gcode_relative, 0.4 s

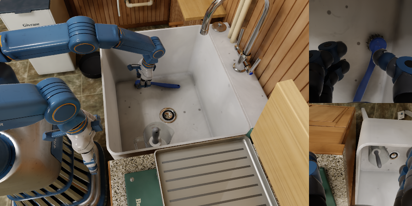R 368 -171 414, 10 0 -99, 0 100 0, 115, tips 0 -72 116, 15 70 117, -15 70 117. L 555 255 121, -30 4 -95, -14 99 9, 32, tips 0 28 116, 15 -27 118, -15 -27 117. Camera 487 -441 1009, 10 52 -85, 98 -17 1

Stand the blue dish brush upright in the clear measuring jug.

T2 G91 G1 X32.5 Y21.6 Z-38.3 A2.9 B-8.2 C-16.7 S31.9
